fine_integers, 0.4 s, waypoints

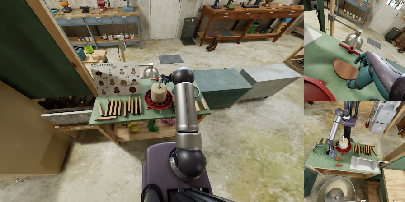R 762 14 37, -3 26 -97, 100 9 0, 43, tips 15 7 125, 15 87 125, 6 43 74, -10 40 66, -22 39 60. Base. Camera 17 151 772, 59 -2 -81, -3 -100 0
76202,1399,3659,-19806,-21690,-2570,4332,1520,688,12460,1527,8707,12533,579,4333,7434,-1000,4007,6646,-2160,3900,6005,0,0,0

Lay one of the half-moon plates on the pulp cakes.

76233,1360,1564,-19742,-21756,-2541,3634,1520,1088,12460,1527,8207,12533,581,4334,7444,-1002,4010,6654,-2138,3901,6013,2,7,6
